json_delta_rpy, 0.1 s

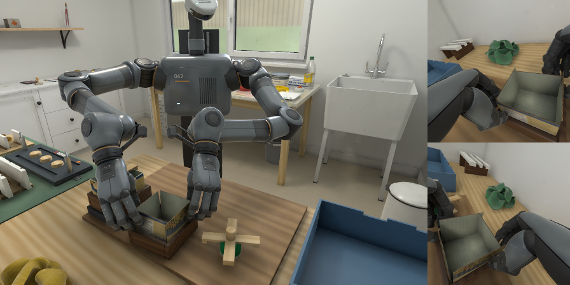R 712 -87 79, -2 30 -95, 98 18 4, 26, tips 17 25 124, 25 68 125, 6 68 125, -14 68 121. L 679 34 70, 16 -29 -94, -94 -35 -6, 17, tips 17 -31 124, 25 -65 125, 6 -63 124, -14 -58 121. Camera 1181 109 467, -91 -3 -40, -3 100 -1

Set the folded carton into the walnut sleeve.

{"right": {"position": {"x": 1.0, "y": -2.1, "z": -0.9}, "grip": 0.34, "thumb": {"thumb_x": 0.0, "thumb_y": -2.1, "thumb_z": 0.0}, "index": {"index_x": 0.0, "index_y": 2.0, "index_z": 0.0}, "middle": {"middle_x": 0.0, "middle_y": 1.0, "middle_z": 0.0}, "ring": {"ring_x": 0.0, "ring_y": 2.0, "ring_z": 0.0}}, "left": {"position": {"x": -0.6, "y": 1.7, "z": -0.5}, "grip": 0.20, "thumb": {"thumb_x": -0.2, "thumb_y": 2.7, "thumb_z": 0.0}, "index": {"index_x": 0.0, "index_y": -1.7, "index_z": 0.1}, "middle": {"middle_x": 0.0, "middle_y": -1.2, "middle_z": -0.2}, "ring": {"ring_x": 0.2, "ring_y": -2.6, "ring_z": 0.0}}}
